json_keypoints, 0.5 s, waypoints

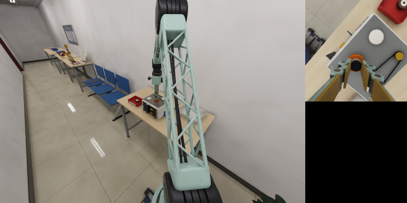R 657 -557 228, 0 0 -100, 56 -83 0, 28. Camera 41 146 806, 57 -60 -56, -72 -69 0
{"arm": {"points": [657.0, -556.9, 348.4, 643.5, -537.5, 228.4, 670.1, -577.0, 228.4]}}

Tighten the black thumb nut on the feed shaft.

{"arm": {"points": [658.5, -556.6, 348.4, 662.2, -539.2, 228.3, 654.8, -575.6, 228.5]}}
